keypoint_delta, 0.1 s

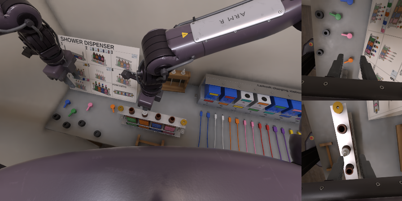R -15 480 248, -11 99 5, 30 -1 95, 34. L -325 454 343, 0 100 0, 21 0 98, 35. Base. Camera 680, 0 88 48, 100 0 0

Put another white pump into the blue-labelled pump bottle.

R523490537494500506514501498 L500500500 B500500500
